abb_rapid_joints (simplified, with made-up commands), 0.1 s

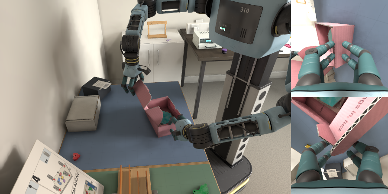R joints 89 38 -105 88 89 -74 24, 516 -174 159, 1 0 -100, 89 45 1, 39, tips 19 -27 131, 19 28 131, -19 27 131, -19 -27 131. L joints 37 32 -59 71 109 -66 -94, 441 53 59, -19 -80 -56, 14 55 -83, 17, tips 18 14 131, 19 -19 132, -19 -19 132, -19 13 131. Torso joints 785. Base. Camera 878 538 690, -41 -69 -59, -85 53 -2
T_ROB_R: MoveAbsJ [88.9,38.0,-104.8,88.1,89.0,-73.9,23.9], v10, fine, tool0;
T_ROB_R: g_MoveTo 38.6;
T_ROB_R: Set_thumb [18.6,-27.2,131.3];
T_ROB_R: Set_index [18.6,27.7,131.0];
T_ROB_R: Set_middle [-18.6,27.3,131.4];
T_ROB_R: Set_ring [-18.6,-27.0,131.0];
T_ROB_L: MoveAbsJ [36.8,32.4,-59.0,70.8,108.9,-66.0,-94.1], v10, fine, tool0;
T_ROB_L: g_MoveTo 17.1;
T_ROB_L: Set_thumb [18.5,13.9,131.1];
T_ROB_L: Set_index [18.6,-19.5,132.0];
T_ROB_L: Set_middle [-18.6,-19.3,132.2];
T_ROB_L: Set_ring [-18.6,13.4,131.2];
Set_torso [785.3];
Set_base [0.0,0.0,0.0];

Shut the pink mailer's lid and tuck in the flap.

T_ROB_R: MoveAbsJ [92.1,42.1,-107.0,100.9,88.5,-74.1,32.2], v600, fine, tool0;
T_ROB_R: g_MoveTo 37.7;
T_ROB_R: Set_index [18.6,26.9,131.0];
T_ROB_R: Set_middle [-18.6,27.4,131.4];
T_ROB_R: Set_ring [-18.6,-27.1,130.9];
T_ROB_L: MoveAbsJ [37.0,32.5,-59.6,71.8,107.7,-65.1,-92.4], v50, fine, tool0;
T_ROB_L: g_MoveTo 1.0;
T_ROB_L: Set_thumb [18.5,13.5,131.1];
T_ROB_L: Set_index [18.6,-8.0,129.5];
T_ROB_L: Set_middle [-18.6,-7.8,129.7];
T_ROB_L: Set_ring [-18.6,13.8,131.3];
Set_torso [781.4];
Set_base [0.1,0.1,0.0];
